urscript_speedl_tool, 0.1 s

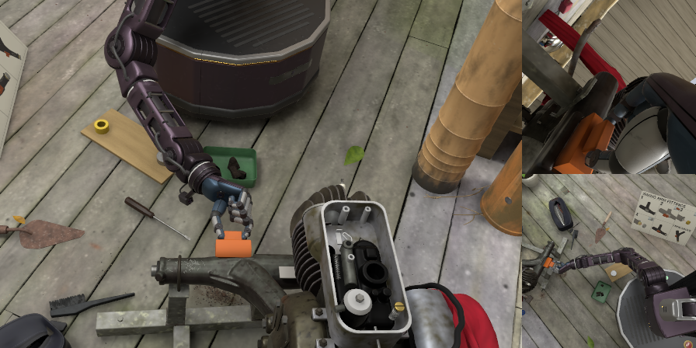R 44 826 551, 5 -3 -100, 100 0 5, 16, tips 13 18 104, 13 56 105, 6 38 53, -8 36 47, -18 35 43. Base. Camera 1041, 8 76 64, 99 -11 0

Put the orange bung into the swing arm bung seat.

speedl(in_tool([0.003, -0.003, 0.015, 0.00, 0.00, 0.00]), a=5)
rq_move(252)
set_thumb([0.000, 0.000, 0.000])
set_index([0.000, 0.000, 0.000])
set_middle([0.000, 0.000, 0.000])
set_ring([0.000, 0.000, 0.000])
set_little([0.000, 0.000, 0.000])
set_base([0.000, 0.000, 0.00])
